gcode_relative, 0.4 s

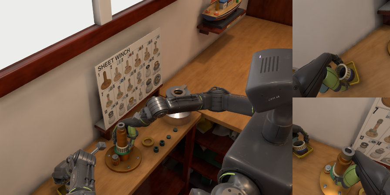R 536 25 85, -1 40 -92, 100 1 -1, 47, tips 15 15 124, 24 77 125, 7 78 126, -10 43 56, -22 42 51. L 581 260 57, 1 0 -100, -100 -1 -1, 65, tips 15 -6 125, 24 -86 126, 6 -86 126, -10 -40 66, -21 -39 59. Base. Camera -53 669 979, 47 -64 -61, -81 -59 0

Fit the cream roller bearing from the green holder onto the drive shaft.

T1 G91 G1 X0.1 Y-0.1 Z49.3 A0.0 B0.0 C0.0 S84.8
T1 M100 (thumb) -0.1 -20.1 0.1
T1 M100 (index) 0.0 20.3 0.0
T1 M100 (middle) 0.0 21.3 0.1
T1 M100 (ring) 0.3 -1.5 5.6
T1 M100 (little) 0.3 -1.1 4.2
T2 G91 G1 X-0.5 Y0.1 Z-10.1 A-0.1 B0.2 C1.0 S53.1
T2 M100 (thumb) 0.2 -4.4 0.0
T2 M100 (index) -0.1 7.5 0.0
T2 M100 (middle) -0.1 8.7 0.0
